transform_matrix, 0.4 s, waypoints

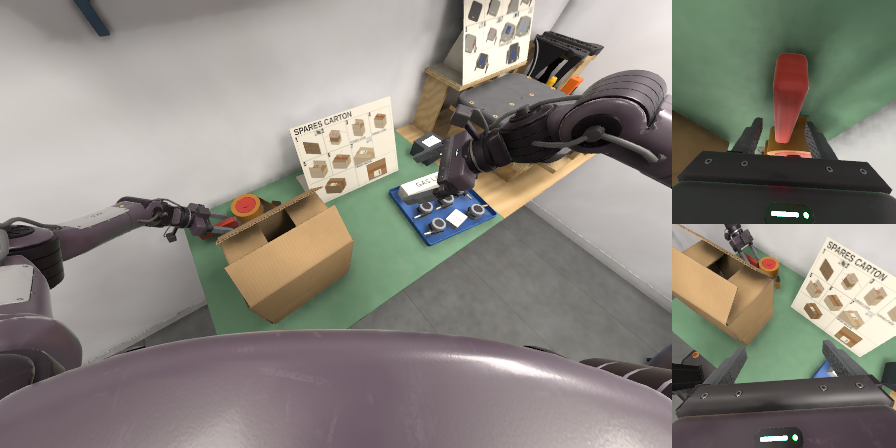R 485 -179 1117, 31 57 -76, 94 -31 15, 109. L 570 404 795, 33 -55 -77, 85 52 -1, 60. Base. Head 0 57. Camera 126 0 1488, 54 0 -84, 0 -100 0
right matrix: 0.148 0.939 0.312 0.485 0.762 -0.309 0.568 -0.179 0.630 0.153 -0.761 1.117; gripper: 0.109
left matrix: -0.405 0.852 0.333 0.570 0.651 0.524 -0.550 0.404 -0.642 -0.006 -0.766 0.795; gripper: 0.060
base: 0.000 0.000 0.000
head: -0.001 1.000

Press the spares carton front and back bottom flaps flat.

right matrix: 0.148 0.938 0.312 0.484 0.763 -0.309 0.568 -0.179 0.630 0.154 -0.761 1.118
left matrix: -0.404 0.850 0.337 0.573 0.651 0.526 -0.547 0.399 -0.642 -0.002 -0.766 0.780
